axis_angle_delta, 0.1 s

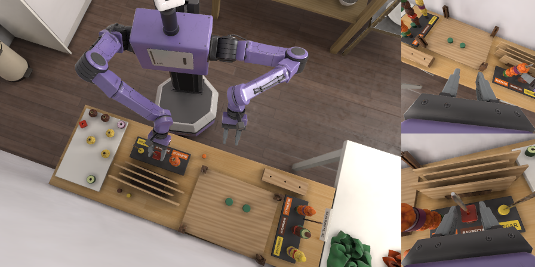R 552 -25 96, 66 -15 -74, -22 -98 0, 51. L 473 301 249, 67 0 -74, 0 -100 0, 39. Base. Camera 701 207 1303, -23 -3 -97, -12 99 0

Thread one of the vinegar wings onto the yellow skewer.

right position: -0.9 0.2 1.9
left position: 0.0 0.0 0.0
base: 0.0 0.0 0.0
